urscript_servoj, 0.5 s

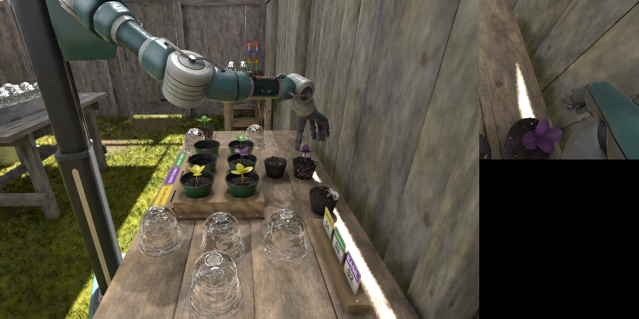R joints 45 44 -49 66 71 -46 -19, 656 -288 137, 2 2 -100, 91 42 2, 96, tips 15 -10 124, 21 103 125, 4 104 126, -13 104 122, -28 102 104. Torso joints 853. Base. Camera 153 -1007 470, 31 85 -43, 94 -34 -1
servoj([0.7815, 0.7744, -0.8491, 1.1437, 1.2475, -0.8001, -0.3253])
rq_move(0)
set_thumb([0.015, -0.010, 0.124])
set_index([0.021, 0.103, 0.125])
set_middle([0.004, 0.104, 0.126])
set_ring([-0.013, 0.104, 0.122])
set_little([-0.028, 0.102, 0.104])
set_torso([0.853])
set_base([0.000, 0.000, 0.0000])

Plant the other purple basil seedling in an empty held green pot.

servoj([0.7535, 0.7197, -0.8496, 1.0562, 1.2515, -0.7415, -0.3850])
set_index([0.021, 0.104, 0.125])
set_base([0.000, 0.000, -0.0005])
